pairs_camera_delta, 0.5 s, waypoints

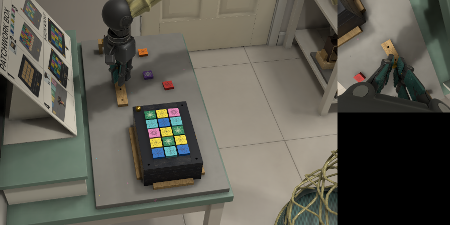R -146 -111 1487, -3 68 74, -82 -44 36, 11. Camera 1916, 3 -68 -74

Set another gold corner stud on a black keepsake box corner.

position x=+64 y=+38 z=-91 rotation rx=+0.0 ry=+0.1 rz=-0.1 grip=-11
